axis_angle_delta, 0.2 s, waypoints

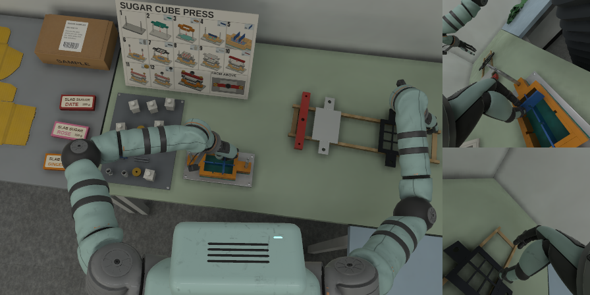R 514 -538 119, 0 0 -100, -15 -99 0, 54, tips 13 6 105, 18 72 106, 4 73 105. L 410 23 60, 3 8 -100, -2 100 8, 0, tips 14 -33 104, 14 -44 106, 6 -37 53. Base. Camera 83 21 1234, 29 1 -96, 4 -100 0

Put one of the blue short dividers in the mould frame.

right position: 0.0 0.0 0.0; rotation: -1.00 0.04 0.01 0.1; gripper: 5.4; thumb: 0.0 0.0 0.0; index: 0.0 0.0 0.0; middle: 0.0 0.0 0.0
left position: 0.0 0.0 -0.1; rotation: -0.91 -0.06 -0.41 0.5; thumb: 0.2 -0.9 -0.3; index: 0.1 1.0 -0.4; middle: 0.0 0.0 0.0
base: 0.0 0.0 0.0
